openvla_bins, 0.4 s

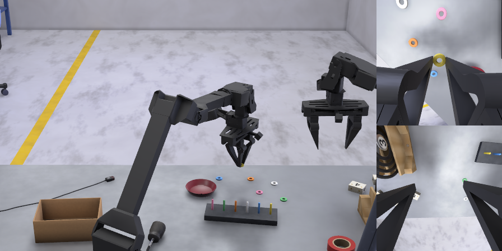R 347 43 1397, 1 92 39, -100 1 0, 66. L 139 97 1567, 0 92 40, -54 34 -77, 17. Camera 782, 0 -92 -39

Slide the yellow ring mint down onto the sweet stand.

128 128 128 128 128 128 255 131 145 65 128 127 128 57
